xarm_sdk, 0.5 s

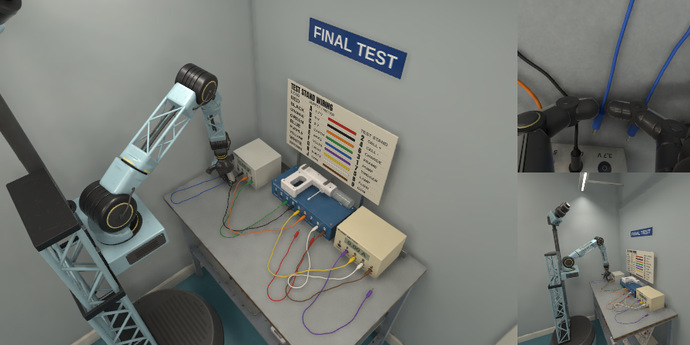R 651 229 8, 4 0 -100, 0 100 0, 9, tips 0 -18 158, 30 124 157, 0 14 160, -30 121 161. Camera -34 -911 1326, 45 56 -69, 76 -65 -4
arm.set_servo_cartesian([650.5, 228.7, 7.6, 180.0, 2.0, -180.0])
arm.set_gripper_position(51)
arm.move_thumb(0.0, -18.1, 158.0)
arm.move_index(30.3, 124.5, 157.1)
arm.move_middle(0.0, 14.4, 159.8)
arm.move_ring(-30.3, 120.6, 160.6)

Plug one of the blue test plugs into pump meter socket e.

arm.set_servo_cartesian([650.7, 228.7, 7.5, 179.9, 2.0, -180.0])
arm.set_gripper_position(0)
arm.move_thumb(0.0, -10.3, 157.3)
arm.move_index(30.3, 124.8, 157.4)
arm.move_middle(0.0, 4.9, 159.9)
arm.move_ring(-30.3, 124.2, 157.2)
